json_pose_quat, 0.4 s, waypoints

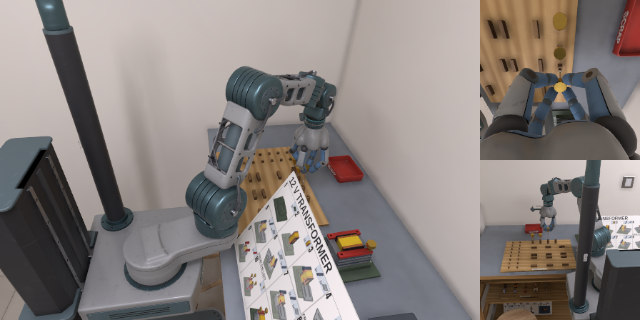R 540 271 127, 0 0 -100, 72 -70 0, 20, tips 0 -19 157, 20 0 156, 0 20 157, -20 0 157. Base. Camera 186 -508 764, 13 79 -60, 99 -15 2
{"arm": {"position": [0.540, 0.271, 0.127], "rotation": [0.000, -0.922, -0.388, -0.003], "gripper": 0.020, "thumb": [0.000, -0.019, 0.157], "index": [0.020, 0.000, 0.156], "middle": [0.000, 0.020, 0.157], "ring": [-0.020, 0.000, 0.157]}, "base": [0.000, 0.000, 0.000]}

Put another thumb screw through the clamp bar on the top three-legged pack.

{"arm": {"position": [0.547, 0.251, 0.167], "rotation": [0.000, -0.943, -0.333, -0.003], "gripper": 0.005, "thumb": [0.000, -0.014, 0.154], "index": [0.012, 0.000, 0.153], "middle": [0.000, 0.013, 0.154], "ring": [-0.012, 0.000, 0.153]}}
